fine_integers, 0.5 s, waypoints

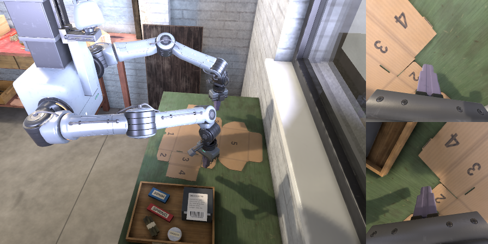R 602 -72 57, -1 -1 -100, -76 65 0, 0. L 640 349 57, -1 0 -100, 87 50 -1, 0. Base. Camera 586 -842 1000, -9 74 -67, 99 11 0
60216,-7201,5697,13113,-28432,51,0,64048,34911,5666,-15666,-27124,47,0,0,0,0

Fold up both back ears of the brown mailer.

60280,-7211,1037,13126,-28474,60,32,64076,35013,1060,-15680,-27169,12,44,-9,1,0
